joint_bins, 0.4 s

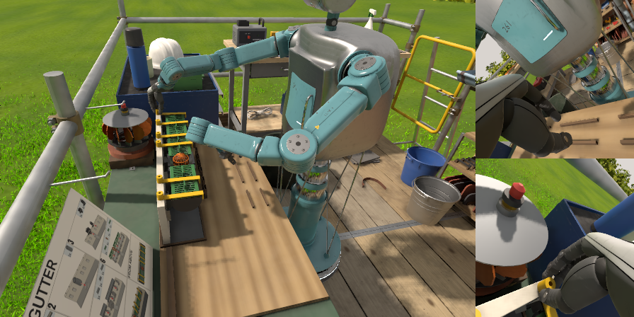R joints 77 19 -65 61 26 -96 89, 654 -247 943, 1 -1 -100, 55 -83 1, 9, tips 14 33 124, 24 58 126, 6 55 125. L joints 63 26 -61 74 110 -104 -98, 402 116 906, -22 -15 -96, 80 54 -27, 11, tips 15 -29 124, 15 -65 125, 6 -44 74. Torso joints 314. Base. Camera 623 889 1456, -23 -79 -57, -97 26 4

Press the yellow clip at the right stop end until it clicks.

128 128 128 129 128 127 128 23 127 120 130 129 135 130 128 131 129 128 128 128 128 128 128 128 28 128 128 128 128 128 128 128 128 128 128 128 128 128
